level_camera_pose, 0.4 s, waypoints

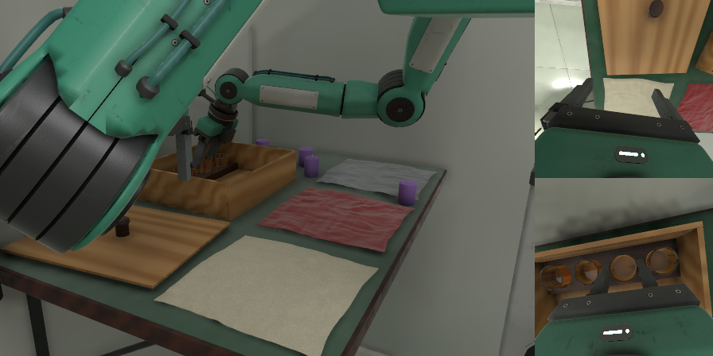R -157 317 1124, -38 90 20, 48 0 88, 48. L -163 219 653, 0 100 0, 56 0 83, 110. Base. Camera 371, 0 31 95, 100 -1 0
R461579531462590520548500588048 L459555413500600500556500583110 B500500500

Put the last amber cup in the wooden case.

R461582531462590520548500588046
